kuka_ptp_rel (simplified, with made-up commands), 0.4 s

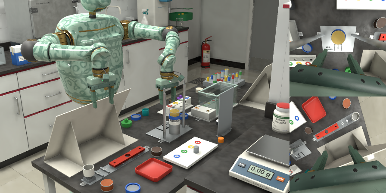R joints 109 57 -103 94 130 -105 84, 502 -343 277, 0 0 -100, -25 -97 0, 67. L joints 97 14 -105 76 119 -89 76, 532 55 173, 2 0 -100, -22 -98 0, 65. Torso joints 341. Base. Camera 1520 -1208 794, -63 69 -35, 75 66 -3

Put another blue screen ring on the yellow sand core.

R: PTP_REL {A1 -0.02, A2 -0.04, A3 0.00, A4 -0.08, A5 0.00, A6 0.00, A7 -0.04}
L: PTP_REL {A1 0.86, A2 7.01, A3 -1.47, A4 25.08, A5 -6.77, A6 1.65, A7 1.88}
L: GRIP(69.0)
